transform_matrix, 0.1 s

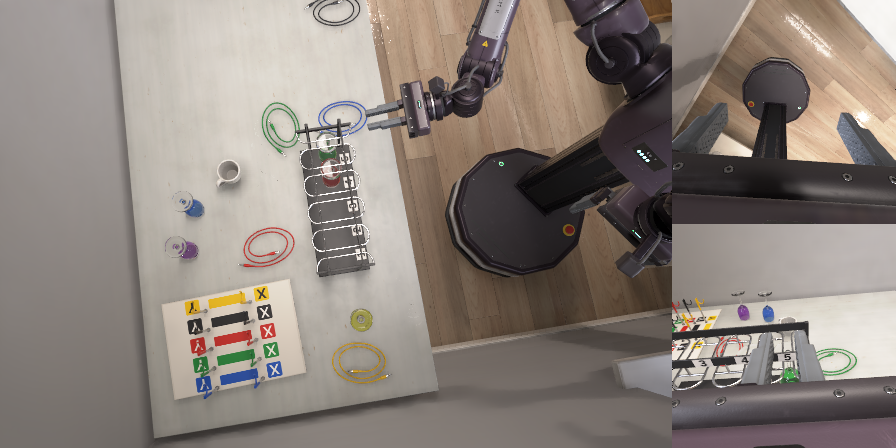R 456 -490 273, 81 -54 -21, -56 -83 0, 21. L 375 -29 475, 0 0 -100, 0 -100 0, 110. Base. Camera 778 -264 1220, -11 -11 -99, -73 68 0
right matrix: 0.172 -0.555 0.814 0.456 -0.112 -0.832 -0.544 -0.490 0.979 0.002 -0.205 0.273; gripper: 0.021
left matrix: 1.000 0.000 -0.002 0.375 0.000 -1.000 0.001 -0.029 -0.002 -0.001 -1.000 0.475; gripper: 0.110
base: 0.000 0.000 0.000

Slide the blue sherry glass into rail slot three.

right matrix: 0.172 -0.555 0.814 0.455 -0.112 -0.832 -0.543 -0.488 0.979 0.002 -0.206 0.274
left matrix: 1.000 0.000 -0.002 0.374 0.000 -1.000 0.001 -0.028 -0.002 -0.001 -1.000 0.476
base: 0.005 -0.010 0.006
